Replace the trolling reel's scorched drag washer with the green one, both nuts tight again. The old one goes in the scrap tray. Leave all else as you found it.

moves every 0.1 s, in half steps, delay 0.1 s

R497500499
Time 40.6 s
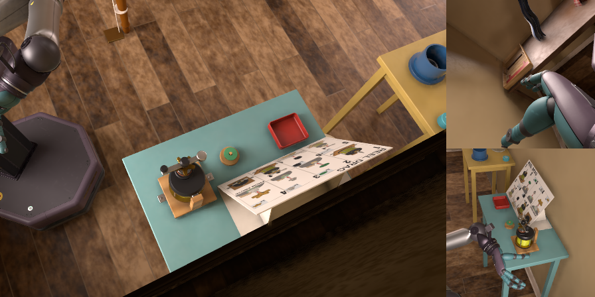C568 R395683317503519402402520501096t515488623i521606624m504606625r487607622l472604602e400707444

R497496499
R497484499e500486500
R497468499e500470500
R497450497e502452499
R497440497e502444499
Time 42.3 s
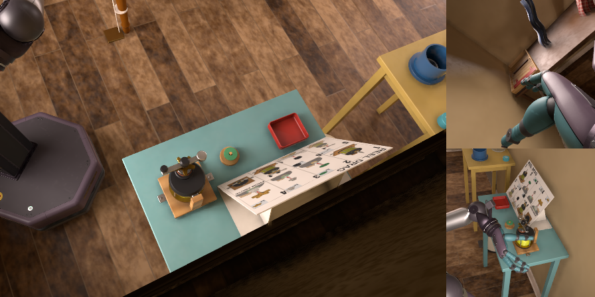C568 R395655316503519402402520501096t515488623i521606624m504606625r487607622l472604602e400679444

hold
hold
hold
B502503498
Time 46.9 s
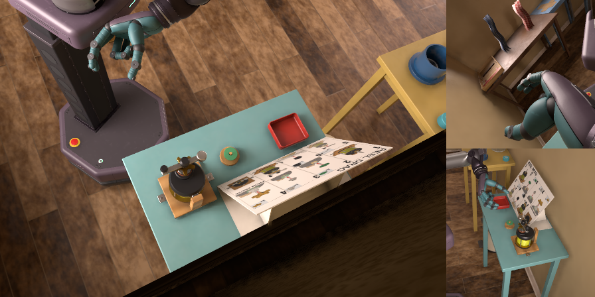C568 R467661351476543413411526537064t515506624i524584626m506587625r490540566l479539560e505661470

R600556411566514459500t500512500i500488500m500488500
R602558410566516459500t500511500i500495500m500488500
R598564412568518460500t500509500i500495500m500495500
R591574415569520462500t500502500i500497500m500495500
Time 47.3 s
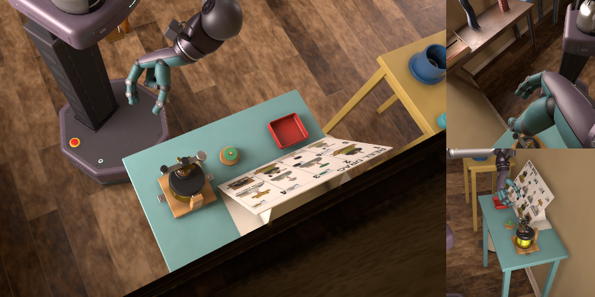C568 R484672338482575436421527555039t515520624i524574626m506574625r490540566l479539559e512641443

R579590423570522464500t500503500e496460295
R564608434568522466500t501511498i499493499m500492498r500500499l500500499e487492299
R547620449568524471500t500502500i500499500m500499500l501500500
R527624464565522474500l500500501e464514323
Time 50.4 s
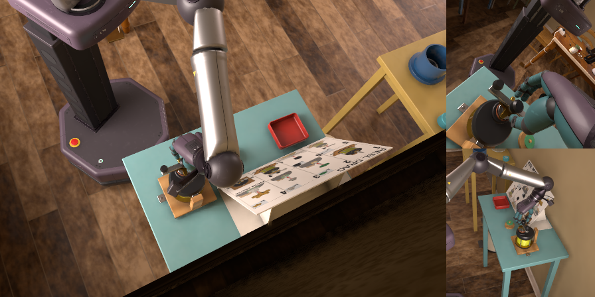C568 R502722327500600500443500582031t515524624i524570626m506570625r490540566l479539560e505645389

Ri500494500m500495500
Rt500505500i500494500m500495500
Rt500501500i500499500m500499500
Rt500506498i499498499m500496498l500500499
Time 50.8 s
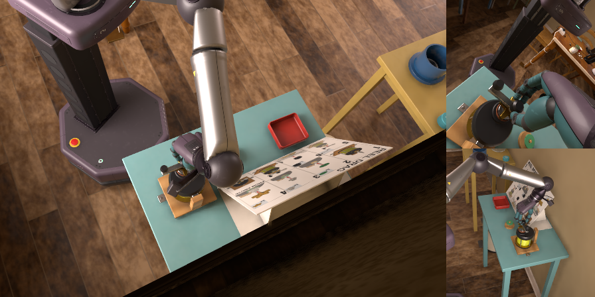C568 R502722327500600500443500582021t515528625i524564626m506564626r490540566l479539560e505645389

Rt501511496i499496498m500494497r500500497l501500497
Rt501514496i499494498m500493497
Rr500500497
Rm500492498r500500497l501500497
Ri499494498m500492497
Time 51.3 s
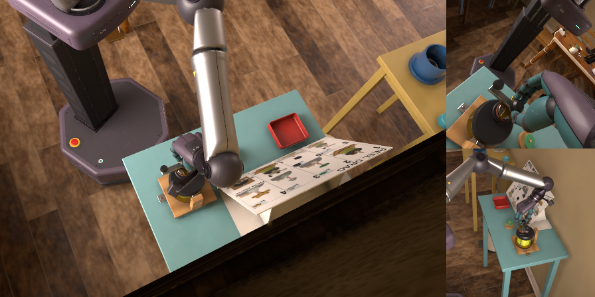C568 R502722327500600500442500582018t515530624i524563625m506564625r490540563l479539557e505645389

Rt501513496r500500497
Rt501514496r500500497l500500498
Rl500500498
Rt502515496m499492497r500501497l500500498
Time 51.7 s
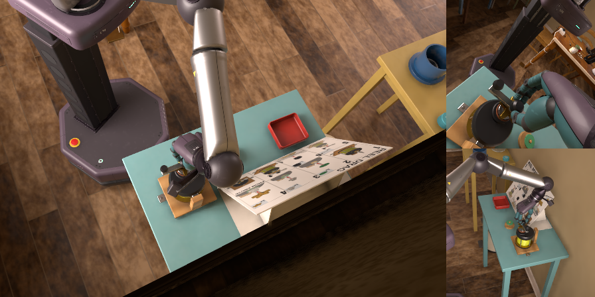C568 R502722327500600500442500582018t515530624i524563625m506563625r491540559l479539554e505645389

R498498501500492500500t502518494i499492498m499490496l500501498
R498498501500454500500t503524492i498489497m499487495r499501499
R498498501500410500500t503525490i498488496m500487494r499501499e529504568
R501498502500376500500t502526490i498487496m500486494l500501499
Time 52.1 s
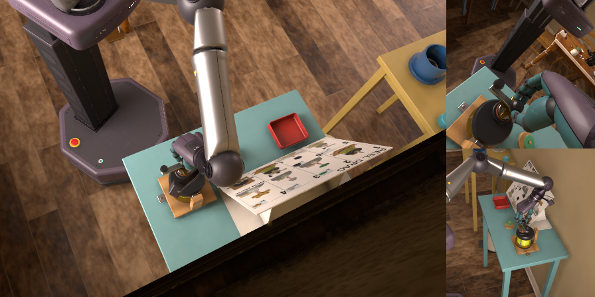C568 R502722327500600500433500574017t516531624i523563625m505563625r490541557l479540552e507645393

R501498502500358500500t501527490m500486494r500502499
R501498502499352503500t501528489i498486495m500485494
R499498503499350503500t501529488l500501500e518464639
R499498503499348503500m499485493
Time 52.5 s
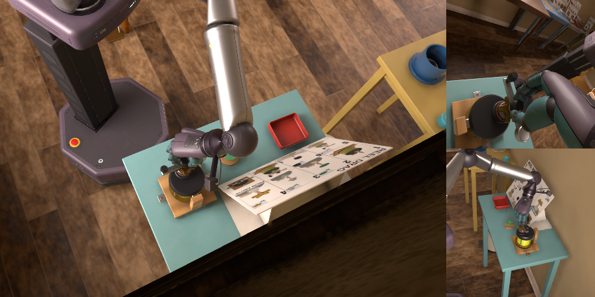C568 R502722327501600500400501509017t516531624i524562625m506563625r490543556l478541551e512642413

R499498503498348501500
R499498503498348501500
R497498503498348501500
R494500502498348501500
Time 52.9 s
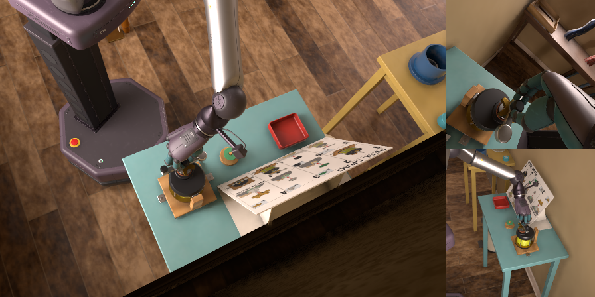C568 R502722327501600501426501432016t516531624i524562625m505562625r490543556l478542551e509628427

R494500502498352501500
R494500502497370499500
R495498504497388499500
R495498504497404497500
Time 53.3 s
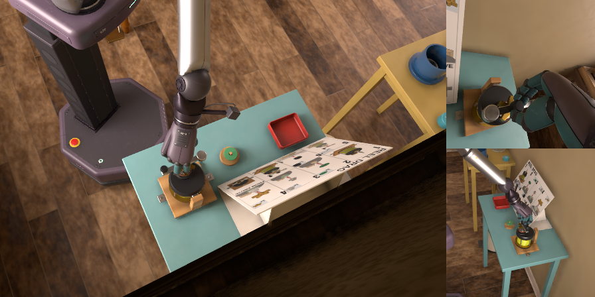C568 R502722328499600502495502400016t517531624i524562625m505562624r490543556l478542551e491604413

R497498503497412497500t498529488m501486494
R496498501499420496500
R496498501499424498500
R496498501501426497500
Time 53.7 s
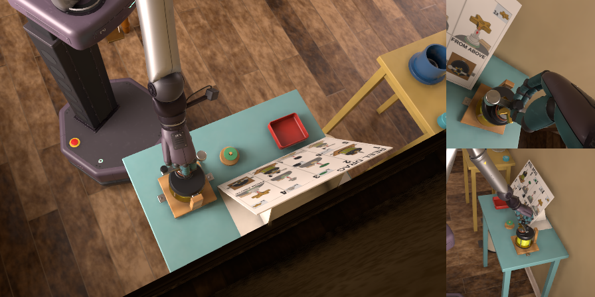C568 R502722328499600500542501409016t516531624i524563625m507563625r490543556l478542551e469594392

R496498501501428497500
R496500501501430497500
R494500502502432499500
R494500502502432499500
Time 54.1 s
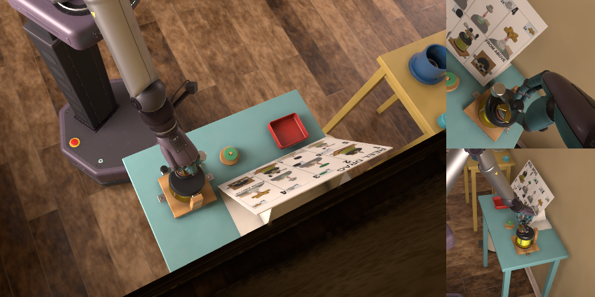C568 R502722328499600500574501433016t514532624i524562625m507564625r490543556l478542551e444595374

R494500500502432499500
R496502500502424499500t504527489m498482492e284644390
R495500498501414497500
R494498496501402497500
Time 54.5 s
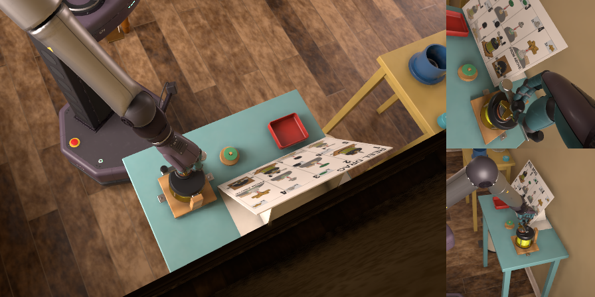C568 R502722329498600500594502467016t512532623i524561625m506564625r490543556l478542551e413613357

R493496494503384497500
R493496494504368499500t505528489m501483493
R494498496504356499500
R497498497504352499500
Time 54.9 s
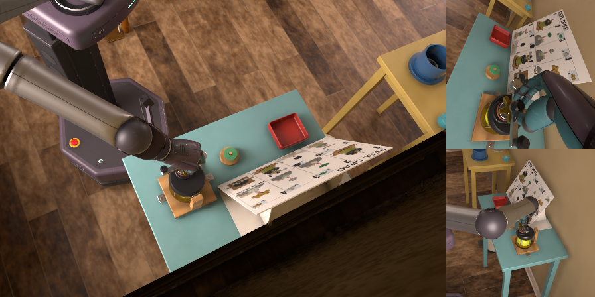C568 R502722328498600499596502529016t515531624i524562625m505563625r490543556l478542551e401644347

R496498500504350499500
R497498499504348500500e636554468
R497498499504348500500
R497498499503348503500
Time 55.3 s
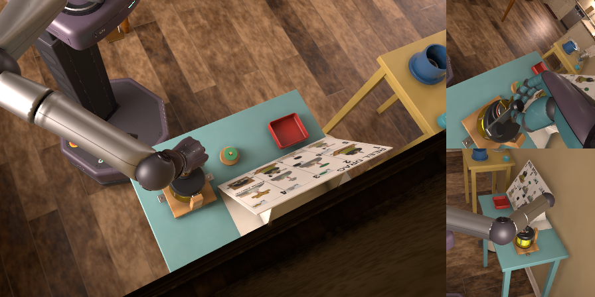C568 R502722327500600498544501590016t516531624i524562625m506563625r490543556l478542551e419655341

R498498501503348503500e647490502
R498496501501350504500e636464513
R498496501501350504500
R498496501501356504500t501522493i498489497m500488495
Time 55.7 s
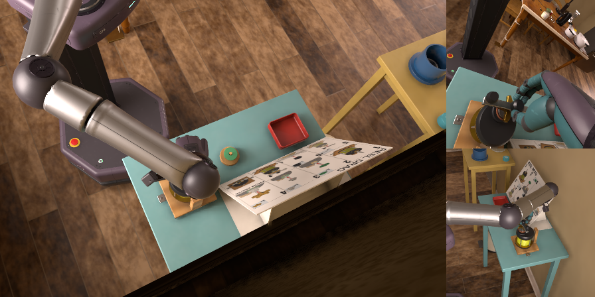C568 R502722327501600499463501593016t515531624i524562625m506563625r490543556l478542551e440651342

R498496501501394504500t500508498i499496499m500496499
R498496501501436502500t500499500i500501500m500501500
Rt500497500i500504500m500503500
Rt500496500i500505500m500505500
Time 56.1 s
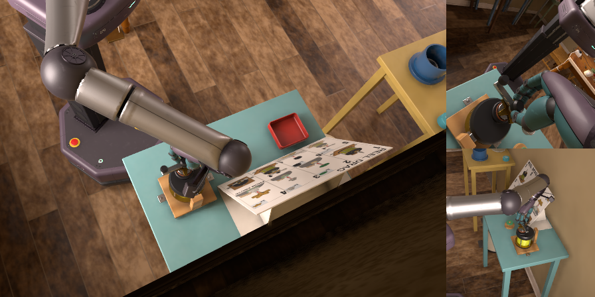C568 R502722327500600500420500560020t515529624i524563625m506565626r490543556l478542551e447648343

hold
Ri500501500m500502500
Rt500499500i500501500r500500503l501498502
Rr500499504l500499503
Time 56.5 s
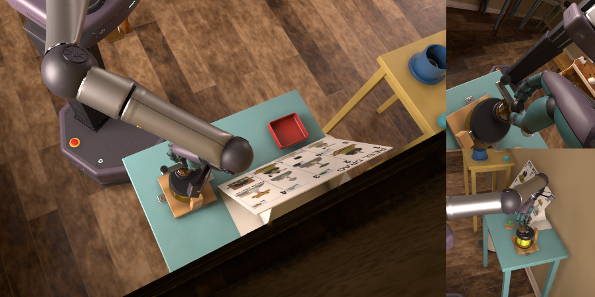C568 R502722327500600500418500557027t515526624i524567625m506568626r490543556l478542551e447647344

R499498503498508501500r500498507l501498506
R496500501498544501500l500499505
R496500501500588500500r500500503l500499502
R496500501500622500500r500500502l500500502
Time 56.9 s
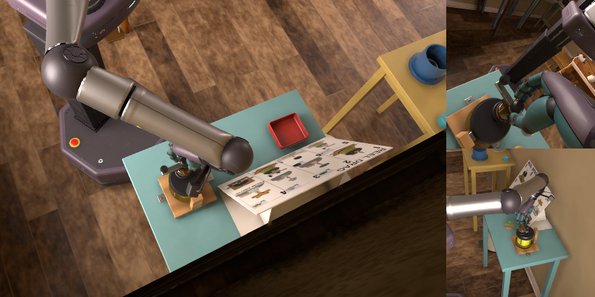C568 R502722327500600499425500566027t515526624i524568625m506568625r490541563l479539557e446648343

R496498501502638499500r500500502
R496498501502644499500e395504490
R496498501501646497500l500500501
R497496503501648497500r500499501e363488502
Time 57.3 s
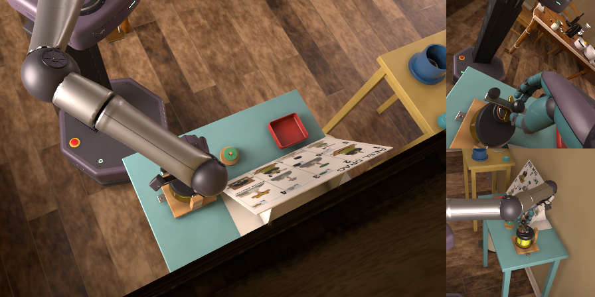C568 R501722327499600499489501599027t515526624i524568625m506568625r490541565l478539558e431649341

R499496503501648497500l500500501
R500496504501648497500
R500496504501648497500l501500501
R498496505501648497500e401412548
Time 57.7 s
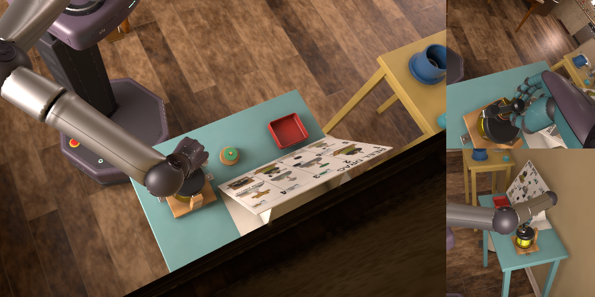C568 R501722327499600499564501577027t515526624i524568625m506569625r490540566l478539559e411642344

R498496505500648496500
R498498507499648496500
R498500507499646496500
R498498507499630496500
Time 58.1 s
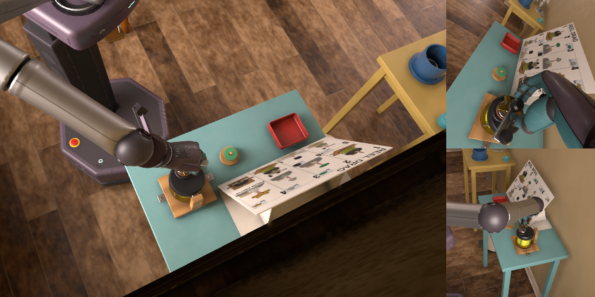C568 R502722328498600501600502507027t515526624i524568625m506568625r490540566l479539560e408621354

R497496503499614496500
R496496501497600497500
R497494497497590499500i499501500
R497494497496582500500
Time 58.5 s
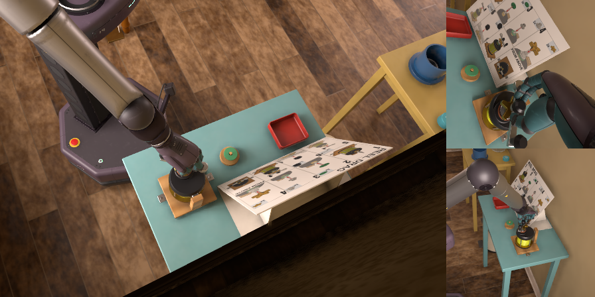C568 R502723329500600502585501448027t515526624i524567625m506568625r490540566l479539560e435599369

R496494495496578500500
R497494497496576500500t500499501i500501501
R497494497496576501500
R497494499498574501500i500502501
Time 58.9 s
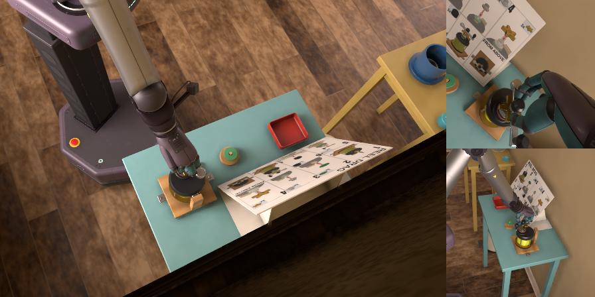C568 R502723328500600502555501417027t515526624i523568625m506568625r490540566l479539560e461593386

R498496501498574501500
R500496500498574501500
R503496501498578501500
R504496500499586503500i501501500e671634682
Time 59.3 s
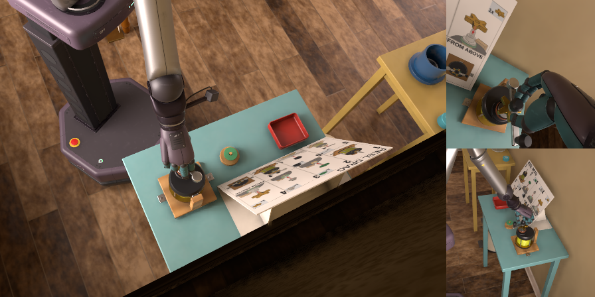C568 R501723328500600502518502402028t515525625i523569626m506568625r490540566l479539560e486600407

R505496502498592501500t501499499
R506494500496606501500
R504494500497622503500i500501500
R504492499497634503500
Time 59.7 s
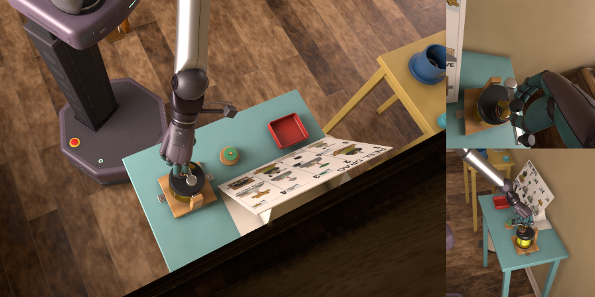C568 R501723328501600502466502406029t515525624i524569626m506568625r490540566l479539560e508627430

R503494501499642503500t500501500i500499500
R498496501499646503500i500499500
R496498500501648502500
R494498500501648504500e501558373
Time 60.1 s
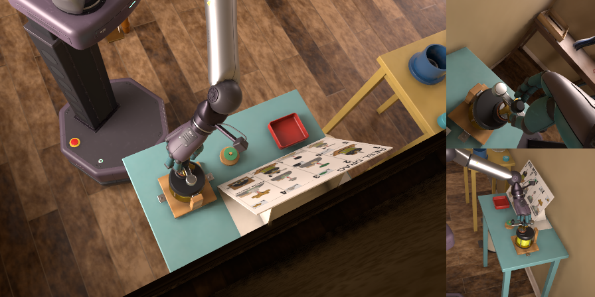C568 R503722327502600500410501456028t516525624i524568626m506568625r490540566l479539560e515647425

R494498500503648503500
R494498500503648503500
R494498500504648500500
R494498500504648499500e452484362
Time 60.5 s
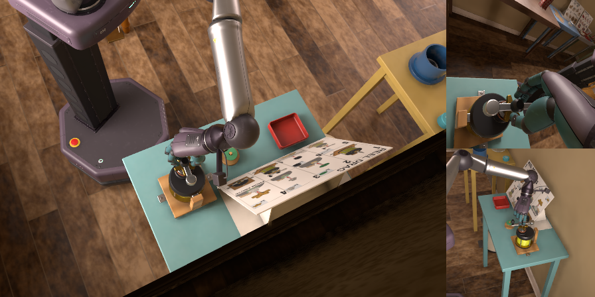C568 R502722327500600498406501535028t516526624i524568626m506568625r490540566l479539560e512651403

R494496500504646499500t499501501i500497500m500497500
R496494500504616499500t499504501i500494500m500495500
R496494500504574499500t500504500i500494500m500495500
R498496501504536499500t500506500m500499500
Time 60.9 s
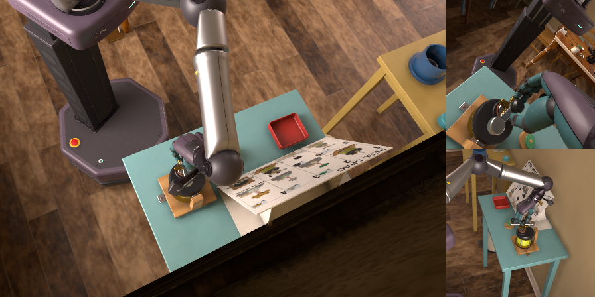C568 R502722327500600499453501588023t515527625i524565626m506566626r490540566l479539560e505648388

Rt500504499i499498499m500498499l500500499
R498498501t501509497i499496498m500496497r500500498l500500498
R499498503500502500500t502513496i498494498m500493497r500500497l500500497
hold
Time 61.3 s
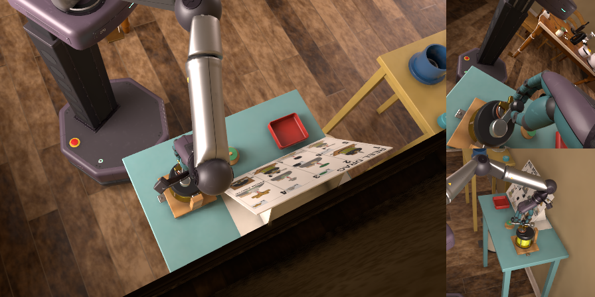C568 R502722327500600500462500593019t515530624i524563625m506565625r490540565l479539559e504648387

Ri499493498m500493498r500500497l501500497
R498496501500498500500t501513496i499492498m500493498r500500497
R498498501500468500500t502517495i499491497m500491497l501501498
R498498501500424500500t502518494r500500497l500500498e523512542
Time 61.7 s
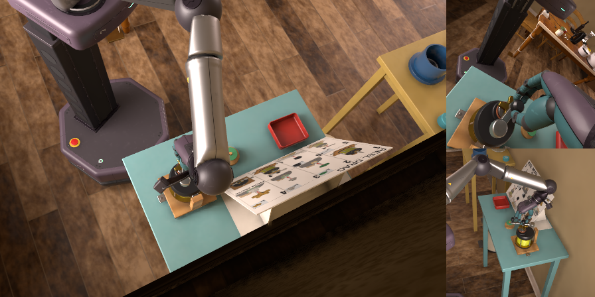C568 R502722327500600500462500592018t515530624i524563625m506564625r490540561l479540555e505648387

R499498503500386500500l500500498
R501496502500366500500t501518494i498491497r500501497l500500498
R501496502500358500500m499491496l500501498e541500619
R499496503498354501500
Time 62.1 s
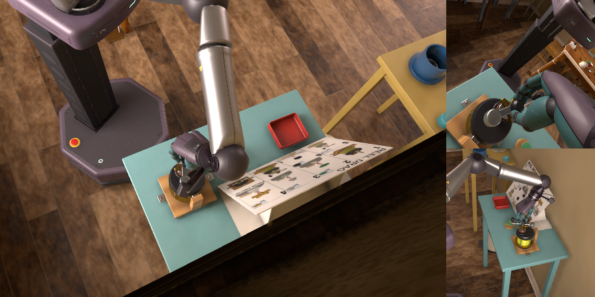C568 R502722327501600500417501556017t516531624i524563625m506564625r491540558l479540553e511648400

R499496503499352503500r499501499
R499496503499352503500
R499496503499352503500m500492497r499501499l500501499
R497496503498352501500
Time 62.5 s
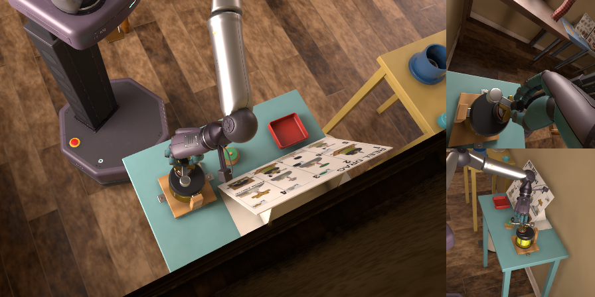C568 R502722327501600501402501480017t516531624i523563625m505564625r490541557l479541552e514643421

R497496503496352501500
R497498503496352501500t500518494r500502499
R495498504496360501500
R493498503498370501500
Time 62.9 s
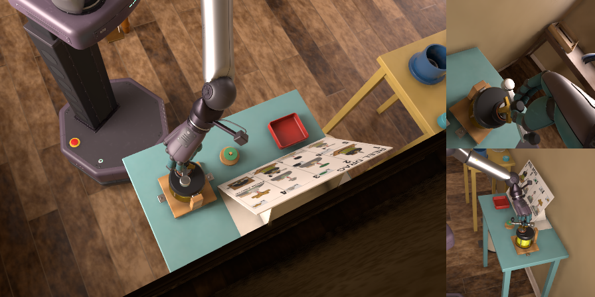C568 R502722328500600502447502415017t516531624i523563625m505564625r490542556l478542551e507624429

R493500503497382499500
R494498502497396499500
R494496502497408497500t498518494
R496496501497418497500
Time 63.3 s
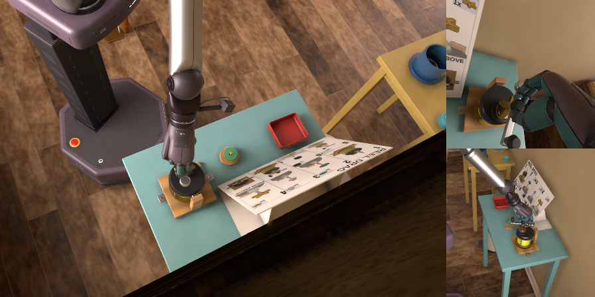C568 R502722328499600502508502400017t517531624i524563625m506563624r490543556l478542551e486600407

R496496501497422497500
R496496501499424498500
R496496500499424498500
R494498500501426497500
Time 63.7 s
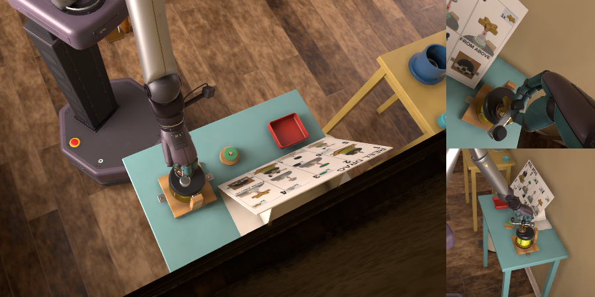C568 R502722328499600500549501413017t515531624i524563625m505564625r490543556l478542551e463593387

R494498500501426497500
R494498500501426497500
R494498500501426497500
R493498498501426497500
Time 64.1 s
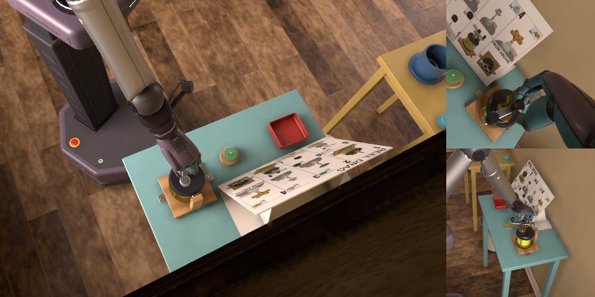C568 R502722328498600500580501440017t514532624i523563625m505565625r490543556l478542551e436598369

R495498498501418497500e306630401
R495498498501404497500
R494496496501388497500
R494496496501372497500
